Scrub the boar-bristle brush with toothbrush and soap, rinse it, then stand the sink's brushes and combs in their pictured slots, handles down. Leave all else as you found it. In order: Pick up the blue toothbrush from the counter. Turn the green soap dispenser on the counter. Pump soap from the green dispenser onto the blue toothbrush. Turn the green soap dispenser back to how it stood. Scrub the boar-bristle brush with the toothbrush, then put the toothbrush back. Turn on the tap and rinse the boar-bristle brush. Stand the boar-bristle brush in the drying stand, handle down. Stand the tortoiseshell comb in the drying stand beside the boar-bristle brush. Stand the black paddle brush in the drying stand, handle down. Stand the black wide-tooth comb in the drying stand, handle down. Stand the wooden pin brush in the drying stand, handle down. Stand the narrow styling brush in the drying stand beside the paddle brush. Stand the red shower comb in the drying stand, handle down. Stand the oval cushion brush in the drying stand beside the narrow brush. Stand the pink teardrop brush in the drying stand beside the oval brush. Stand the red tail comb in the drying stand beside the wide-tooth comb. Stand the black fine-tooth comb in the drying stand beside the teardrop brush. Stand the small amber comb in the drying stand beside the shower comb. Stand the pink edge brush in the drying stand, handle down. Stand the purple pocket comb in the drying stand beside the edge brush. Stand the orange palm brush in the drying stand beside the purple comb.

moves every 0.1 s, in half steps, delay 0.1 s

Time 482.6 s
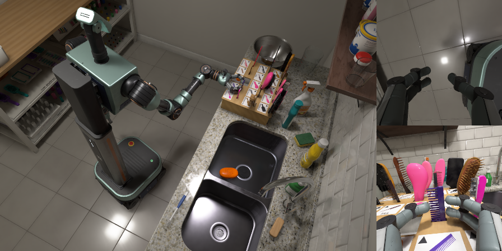C556 R597784508589500454454506411027t500475630i512519631m488520631e494803476 L360948554495599514574513434032t500525645i512476647m488477646e357814523

hold
hold
hold
Rt500501499
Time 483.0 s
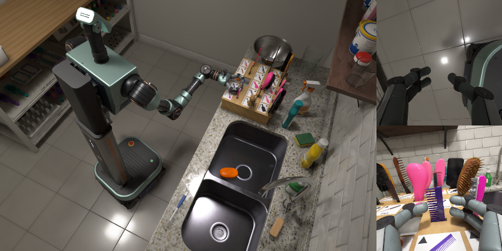C556 R597784508589500454454506411036t500472630i512526631m488525631e494803476 L360948554495599514574513434032t500525645i512476647m488477646e357814523

hold
hold
hold
hold
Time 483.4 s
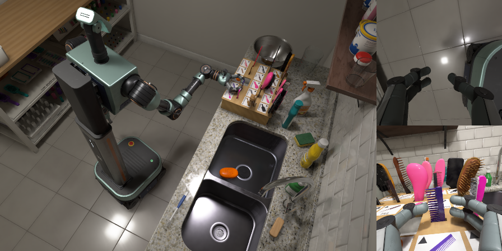C556 R597784508589500454454506411035t500473629i512526631m488525631e494803476 L360948554495599514574513434032t500525645i512476647m488477646e357814523

R489496504
R477494510
R462492517
R453488521498500500500
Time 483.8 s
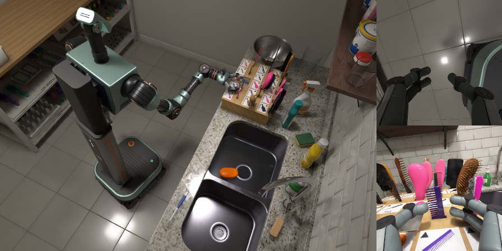C556 R594784509589500454454506411035t500473629i512526631m488525631e492804477 L360948554495599514574513434032t500525645i512476647m488477646e357814523

R449480521
R453474519
R472480511
R489492504
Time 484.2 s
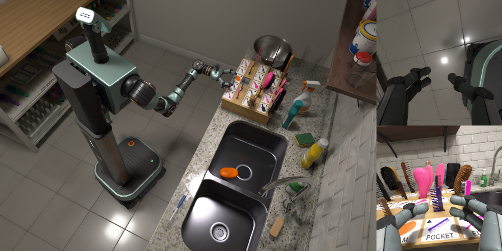C556 R584780514589500454454506411035t500473629i512526631m488525631e485804482 L360948554495599514574513434032t500525645i512476647m488477646e357814523

hold
hold
hold
hold
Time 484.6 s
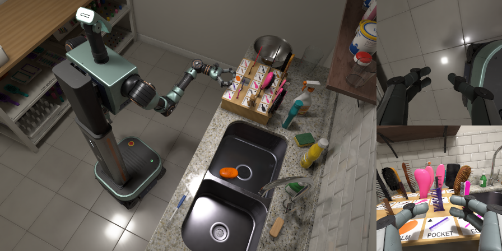C556 R584780514589500454454505411035t500473629i512526631m488525631e484804483 L360948554495599514574513434032t500525645i512476647m488477646e357814523

hold
hold
Rt500498503i500502502m500502502
Rt500489510i500512510m500512510
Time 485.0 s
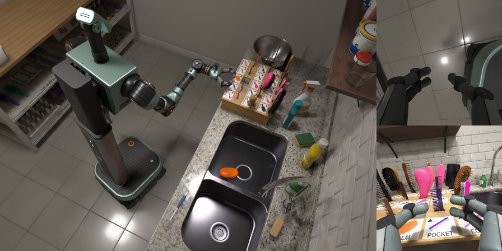C556 R584780514589500454454505411035t500473629i512526631m488525631e484804483 L360948554495599514574513434032t500525645i512476647m488477646e357814523

Rt500476516i500529516m500530516
Rt500463514i500536513m500536513
Rt500467507i500530506m500531506
Rt500478501
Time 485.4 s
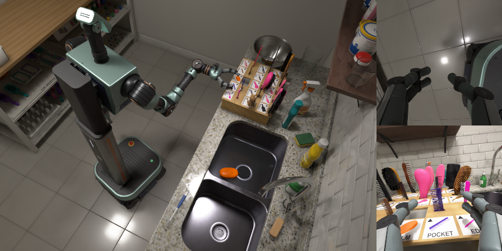C556 R584780514589500454454505411087t500449646i512553647m488553647e484804483 L360948554495599514574513434032t500525645i512476647m488477646e357814523

Rt500488498i500510499m500511499
Ri500506499
Rt500498499
R506488499503498506500t500508500i500492500m500491500
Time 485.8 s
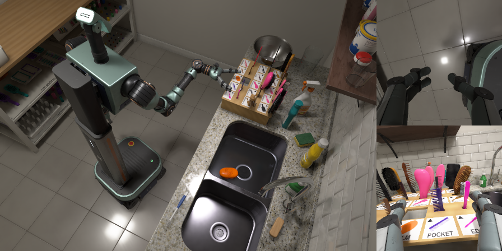C556 R584780514589500454454505411126t500426646i512573647m488573647e484804483 L360948554495599514574513434032t500525645i512476647m488477646e357814523

R516468501506494513500t500512500i500488500m500488500
R529442501510490523500t500511499i500489499m500489499
R541424501512482530500t500508499i500491499m500490499
R552422493512478534500t500507500i500489500m500489500
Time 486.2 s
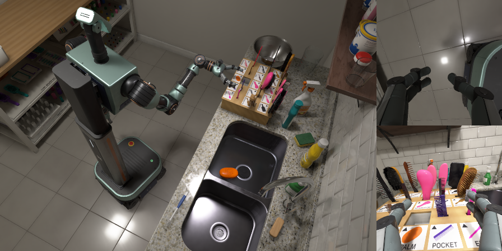C556 R588772515590512459458505409106t500437646i512561647m488561647e488802484 L360948554495599514574513434032t500525645i512476647m488477646e357814523

R558432481513476536500t500506500i500488500m500488500
R560444473511476537500t500506500i500490500m500495500
R561450467509476537500t500507500i500496500m500495500
R556454463506474535500t500507500i500497500m500496500
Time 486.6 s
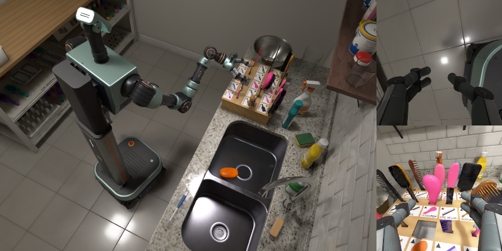C556 R600760511590537476473504404087t500445646i512549647m488550647e507793481 L360948554495599514574513434032t500525645i512476647m488477646e357814523

R550458462504470534500t500498500m500497500
R540460464501470530500t500502500i500493500m500494500
R531466468501474526500t500503500i500499500m500499500
R516480479501484516500i500498500m500498500
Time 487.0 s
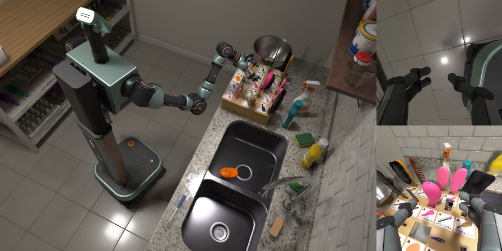C556 R610752504582557493491502400079t500448646i512545647m488545647e527779469 L360948554495599514574513434032t500525645i512476647m488477646e357814523

R506488491501492508500t500503500i500502500m500501500
hold
hold
Rm500501500
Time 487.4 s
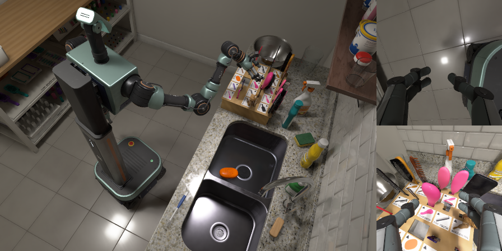C556 R612751502579562498496502400076t500452646i512546647m488545647e531774464 L360948554495599514574513434032t500525645i512476647m488477646e357814523

hold
hold
R496498499
hold
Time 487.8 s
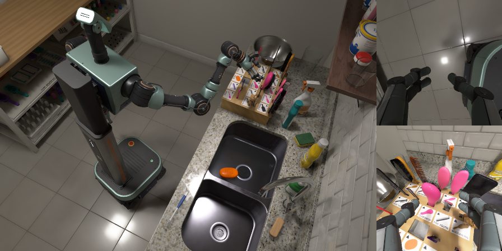C556 R612751502579562498496502400076t500452646i512546647m488546647e531774464 L360948554495599514574513434032t500525645i512476647m488477646e357814523

hold
hold
B499497495
B497488481
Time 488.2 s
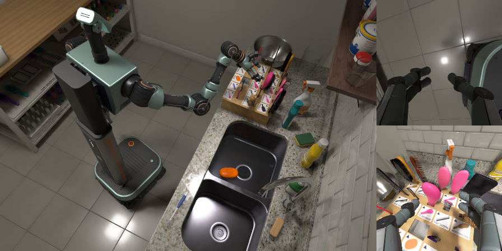C556 R612751502579562498496502400076t500452646i512546647m488546647e531774464 L360948554495599514574513434032t500525645i512476647m488477646e357814523

B495478464
B494472454
B494474457
B496483473
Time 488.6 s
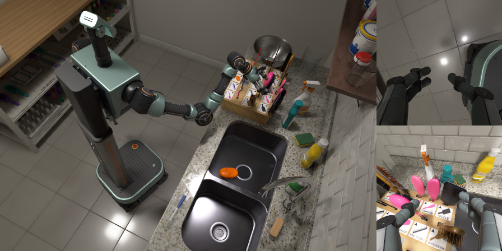C556 R619751474578562490486502401076t500452646i512546647m488546647e534774447 L374948551496599515567513427032t500525645i512476647m488477646e366814521

hold
hold
hold
hold
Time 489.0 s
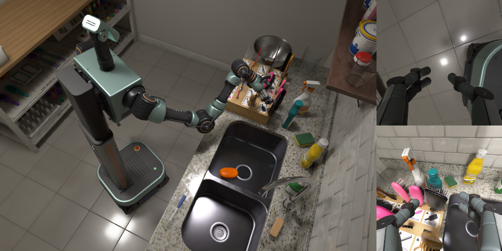C556 R620750466578562488483502401076t500452646i512546647m488546647e536774438 L378948550497599515565513425032t500525645i512476647m488477646e371814520

hold
hold
hold
R496496503
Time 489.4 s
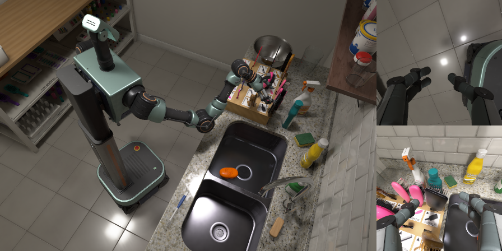C556 R621751465578562488483502402076t500452646i512546647m488546647e535774438 L378948550497599515565514425032t500525645i512476647m488477646e371814520

hold
hold
R494516479498498511500
R491536459496494523500
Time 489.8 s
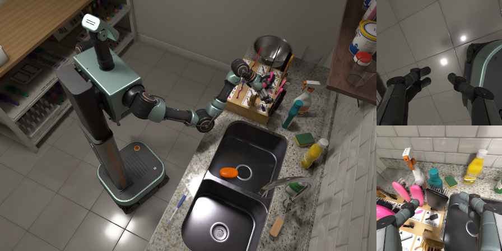C556 R621751465577562488483502401076t500452646i512546647m488546647e535774438 L378948550497599515565513425032t500525645i512476647m488477646e371814520

R486560433494492534500
R483576420495490540500
R484588413496492543500
R483594416496494543500
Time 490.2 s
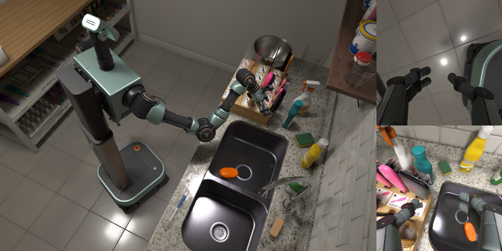C556 R617765452561578489489495401076t500452646i512546647m488546647e536772423 L378948550497599515565513425032t500525645i512476647m488477646e371814520

R474596425498494543500
R463600432498494543500
R454598435499492541500
R450602438499492541500
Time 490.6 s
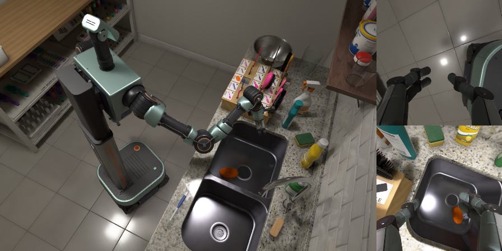C556 R611786437535593490496491401076t500452646i512546647m488546647e534770405 L378948550497599515565513425032t500525645i512476647m488477646e371814520

R451602442501494538500
R451610444503494536500
R453610445503496530500
R454608447503498528500
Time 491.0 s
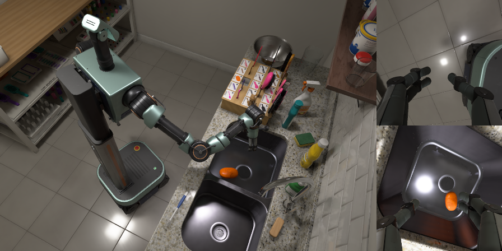C556 R601808425510599492503492400076t500452646i512546647m488546647e528768392 L378948550497599515565513425032t500525645i512476647m488477646e371814520

R455614445501500526500
R458616447498502525500
R460614450496504523500
R463610452494504521500
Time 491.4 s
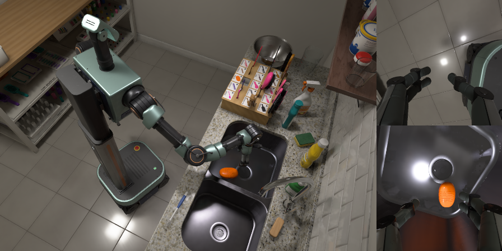C556 R592832414492599493503493400076t500452646i512546647m488546647e523771388 L378948550497599515565514425032t500525645i512476647m488477646e371814520

R468594459493504516500
R474570470494502511500
R483536483497502507500
hold
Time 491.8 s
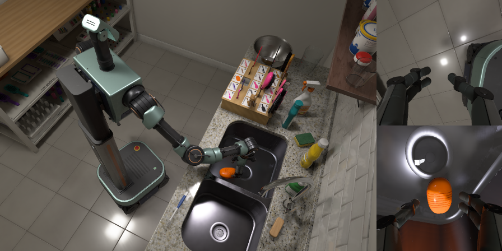C556 R586849407481598490502490401076t500452646i512546647m488546647e521779392 L378948550497599515565514425032t500525645i512476647m488477646e371814520

hold
hold
hold
hold
